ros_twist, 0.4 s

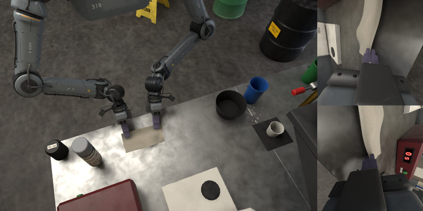R 412 -117 25, 71 -4 -71, 71 -3 71, 3. L 419 29 26, 68 -21 -70, -71 4 -70, 3. Base. Camera 848 -74 1016, -47 13 -87, 32 95 -3

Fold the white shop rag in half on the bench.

right_twist: {linear: {x: 0.032, y: -0.003, z: 0.047}, angular: {x: 0.01, y: 0.05, z: 0.00}}
right_gripper: {position: 0.005}
left_twist: {linear: {x: 0.030, y: 0.000, z: 0.047}, angular: {x: 0.02, y: 0.03, z: 0.00}}
left_gripper: {position: 0.005}
cmd_vel: {linear: {x: 0.000, y: 0.000}, angular: {z: 0.000}}
